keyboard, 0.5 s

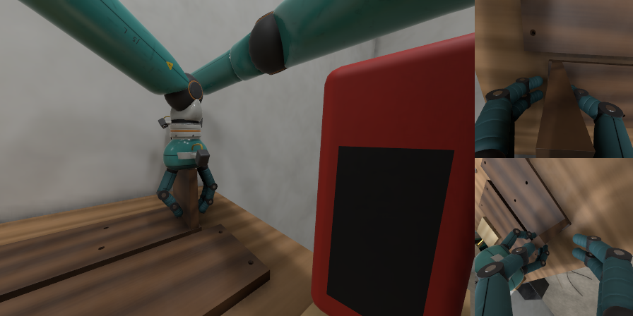R -149 65 424, 0 90 -43, 2 43 90, 55, tips 0 -37 146, 12 36 147, -12 36 146. L -103 152 324, 0 100 1, -82 1 -57, 31, tips 0 24 145, 12 -24 147, -12 -23 146. Base. Camera 199, 0 14 99, 100 0 0

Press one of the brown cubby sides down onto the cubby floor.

R> r10 s3 x4 thumb 0 1 -1 L> d1 r7 s7
